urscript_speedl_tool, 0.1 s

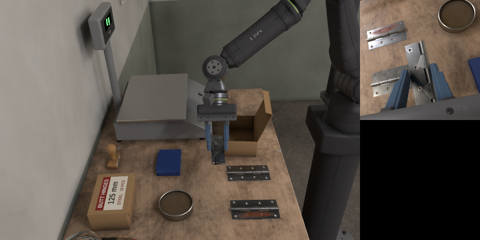R 67 638 782, -3 81 -59, -100 0 5, 37. Camera 737, -4 57 82, 100 7 0

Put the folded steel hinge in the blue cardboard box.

speedl(in_tool([-0.132, -0.103, -0.155, -0.07, -0.07, 0.10]), a=5)
rq_move(192)
